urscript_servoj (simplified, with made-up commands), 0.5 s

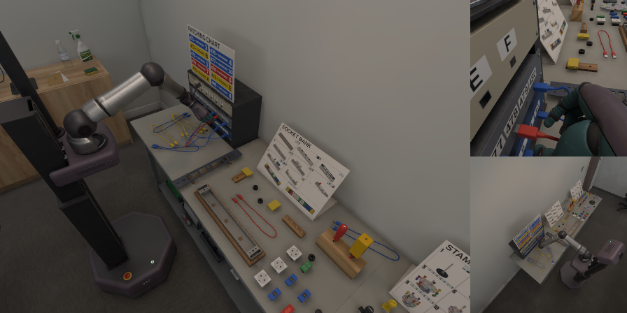R joints -5 71 31 72 84 -70 1, 707 95 939, 61 -2 -79, -4 -100 0, 13, tips 14 27 124, 15 67 126, 6 44 71, -10 40 64, -21 39 58. Torso joints 804. Base. Camera 108 -998 1842, 41 58 -70, 83 -56 2
servoj([-0.0805, 1.2460, 0.5387, 1.2528, 1.4745, -1.2273, 0.0211])
rq_move(219)
set_thumb([0.014, 0.027, 0.124])
set_index([0.015, 0.067, 0.126])
set_middle([0.006, 0.044, 0.071])
set_ring([-0.010, 0.040, 0.064])
set_little([-0.021, 0.039, 0.058])
set_torso([0.804])
set_base([0.000, 0.000, 0.0000])

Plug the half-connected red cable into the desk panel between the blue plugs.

servoj([-0.0806, 1.2487, 0.5375, 1.2537, 1.4730, -1.2263, 0.0248])
rq_move(255)
set_thumb([0.015, 0.035, 0.124])
set_index([0.016, 0.055, 0.126])
set_middle([0.006, 0.044, 0.074])
set_ring([-0.010, 0.040, 0.066])
set_little([-0.021, 0.039, 0.059])
